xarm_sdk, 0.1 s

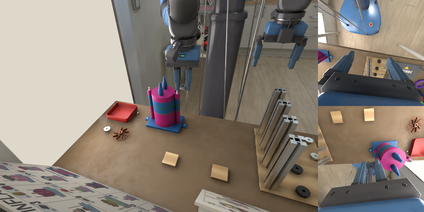R 375 -92 188, 0 0 -100, 12 -99 0, 23. L 212 171 215, 0 0 -100, 0 100 0, 94. Base. Camera 830 22 462, -73 -33 -60, -36 93 -8
right.set_servo_cartesian([374.9, -92.4, 188.4, -179.8, -0.2, 7.1])
right.set_gripper_position(212)
left.set_servo_cartesian([212.3, 170.9, 215.2, -180.0, 0.0, -180.0])
left.set_gripper_position(850)
base.move(0.0, 0.0, 0.0)

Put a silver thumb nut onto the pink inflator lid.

right.set_servo_cartesian([369.0, -110.4, 187.4, -180.1, 0.0, 7.1])
right.set_gripper_position(181)
left.set_servo_cartesian([212.5, 171.1, 215.1, -180.0, 0.0, -180.0])
base.move(0.1, 0.1, 0.0)
